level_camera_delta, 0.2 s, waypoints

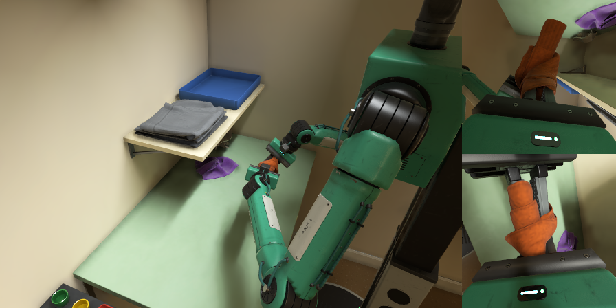R 145 718 950, -61 79 -5, -75 -55 37, 19. L 149 692 923, 27 27 92, -94 -14 31, 12. Base. Camera 953, 1 56 83, 100 -2 0

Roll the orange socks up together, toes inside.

R499497493499500500497 L500499492501501504501 B500500500
